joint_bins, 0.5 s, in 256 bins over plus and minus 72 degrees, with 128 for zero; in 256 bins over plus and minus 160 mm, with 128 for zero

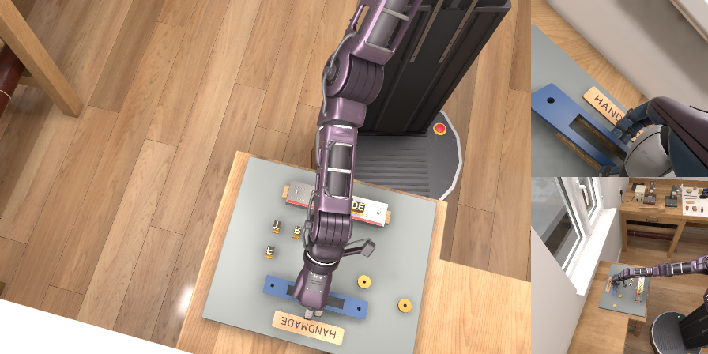R joints 33 23 -15 48 20 -42 13, 595 -325 45, 0 0 -100, 97 -24 0, 31, tips 12 16 105, 20 60 106, 5 60 105, -8 33 50, -18 33 45. Torso joints 834. Base. Camera 722 -423 1071, -35 0 -94, -2 100 0

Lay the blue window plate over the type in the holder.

107 136 134 176 123 106 142 52 128 128 128 128 128 128 128 128 128 129 129 127 128 129 127 128 128 128 128
